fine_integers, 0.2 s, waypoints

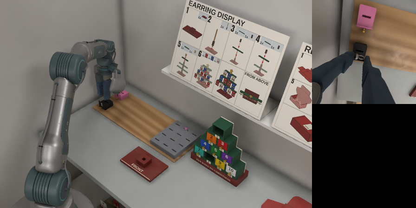R 562 315 77, -6 -2 -100, -7 -100 2, 27. Base. Camera -416 -935 1277, 57 54 -62, 69 -72 0
56185,31495,7686,31209,-1170,-861,2715,0,0,0

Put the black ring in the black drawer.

56150,32307,6321,31326,60,-680,2251,-4,-16,1
